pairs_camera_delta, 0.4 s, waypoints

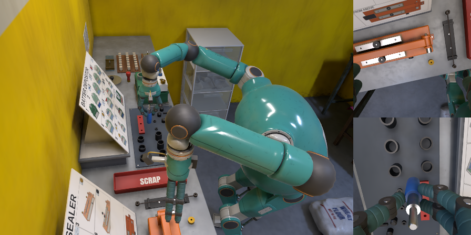R -120 -26 1125, -7 77 64, -98 5 -18, 15, tips 0 -17 146, 12 15 147, -12 15 147. L -2 189 660, -6 77 63, 8 -63 78, 126, tips 0 75 145, 12 -74 147, -12 -74 147. Base. Camera 862, 7 -77 -63

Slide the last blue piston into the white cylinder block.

R: position x=+18 y=-114 z=+86 rotation rx=+0.1 ry=-0.1 rz=-0.9 grip=-14 thumb thumb_x=+0 thumb_y=+11 thumb_z=-4 index index_x=+0 index_y=-9 index_z=-3 middle middle_x=+0 middle_y=-8 middle_z=-3 | L: position x=+0 y=-1 z=-1 rotation rx=-0.1 ry=-0.1 rz=+0.1 | base forward=+0 left=+0 turn_left=+0.0
